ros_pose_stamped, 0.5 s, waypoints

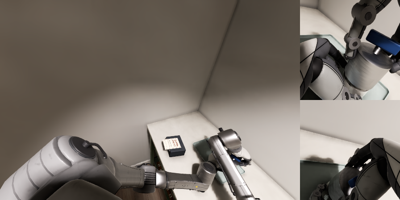R 660 -186 96, 0 0 -100, 40 -92 0, 57, tips 12 11 134, 25 81 136, 7 87 135, -10 83 131. L 650 -177 29, 39 -75 -54, -89 -46 0, 34, tips 13 -15 134, 16 -82 135, 7 -48 68, -11 -46 60. Base. Camera 127 51 752, 65 48 -59, 59 -80 0
right_pose: {position: {x: 0.6599, y: -0.1864, z: 0.0958}, orientation: {x: 0.979, y: 0.204, z: 0.001, w: 0.000}}
right_gripper: {position: 0.0572}
right_thumb: {thumb_x: 0.0121, thumb_y: 0.0111, thumb_z: 0.1338}
right_index: {index_x: 0.0253, index_y: 0.0814, index_z: 0.1357}
right_middle: {middle_x: 0.0069, middle_y: 0.0874, middle_z: 0.1347}
right_ring: {ring_x: -0.0104, ring_y: 0.0834, ring_z: 0.1308}
left_pose: {position: {x: 0.6500, y: -0.1769, z: 0.0293}, orientation: {x: 0.749, y: -0.457, z: 0.410, w: 0.249}}
left_gripper: {position: 0.0340}
left_thumb: {thumb_x: 0.0127, thumb_y: -0.0148, thumb_z: 0.1338}
left_index: {index_x: 0.0159, index_y: -0.0816, index_z: 0.1352}
left_middle: {middle_x: 0.0068, middle_y: -0.0483, middle_z: 0.0682}
left_ring: {ring_x: -0.0113, ring_y: -0.0462, ring_z: 0.0600}
base: {forward: 0.0000, left: 0.0000, turn_left: 0.000}

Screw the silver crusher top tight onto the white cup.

right_pose: {position: {x: 0.6582, y: -0.1813, z: 0.0965}, orientation: {x: 0.876, y: 0.483, z: -0.001, w: 0.000}}
right_gripper: {position: 0.0752}
right_thumb: {thumb_x: 0.0114, thumb_y: 0.0047, thumb_z: 0.1338}
right_index: {index_x: 0.0251, index_y: 0.0966, index_z: 0.1349}
right_middle: {middle_x: 0.0069, middle_y: 0.0965, middle_z: 0.1357}
right_ring: {ring_x: -0.0114, ring_y: 0.0966, ring_z: 0.1309}
left_pose: {position: {x: 0.6499, y: -0.1764, z: 0.0300}, orientation: {x: 0.749, y: -0.457, z: 0.410, w: 0.249}}
left_gripper: {position: 0.0185}
left_thumb: {thumb_x: 0.0097, thumb_y: -0.0518, thumb_z: 0.1238}
left_index: {index_x: 0.0205, index_y: -0.0477, index_z: 0.1250}
left_middle: {middle_x: 0.0068, middle_y: -0.0478, middle_z: 0.0686}
left_ring: {ring_x: -0.0113, ring_y: -0.0457, ring_z: 0.0602}
